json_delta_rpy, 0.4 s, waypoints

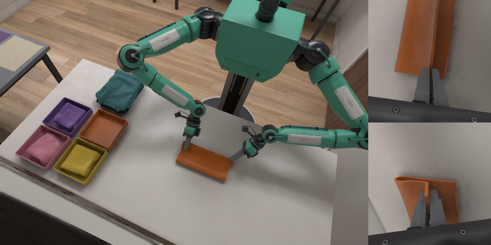R 538 -124 24, 64 5 -77, -77 0 -64, 3. L 507 112 43, 56 -49 -67, -76 0 -64, 2. Base. Camera 973 9 1049, -47 -17 -86, -40 92 4

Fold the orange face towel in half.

{"right": {"position": {"x": -0.8, "y": -1.2, "z": 3.4}, "rotation": {"roll": -0.1, "pitch": 0.0, "yaw": 0.0}, "grip": 0.19}, "left": {"position": {"x": -1.3, "y": 1.4, "z": -4.2}, "rotation": {"roll": 0.7, "pitch": 0.0, "yaw": 0.5}, "grip": 0.21}, "base": {"forward": -0.1, "left": 0.1, "turn_left": 0.0}}
